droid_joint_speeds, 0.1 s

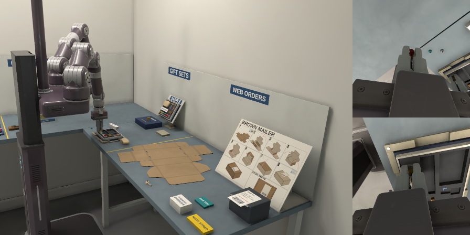R joints -57 47 50 61 -1 21 -33, 281 149 41, 0 0 -100, 100 0 0, 9. L joints 43 47 0 131 0 2 -5, 277 396 151, 0 0 -100, 61 -79 0, 9. Torso joints 828. Base. Camera -346 -1752 742, 51 81 -29, 85 -52 4

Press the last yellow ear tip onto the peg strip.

[0.00, -0.16, 0.02, 0.11, 0.00, 0.02, 0.01, 0.95, 0.00, -0.01, 0.00, 0.01, 0.00, -0.01, 0.00, 0.93, 0.000, 0.000, 0.000, 0.00]
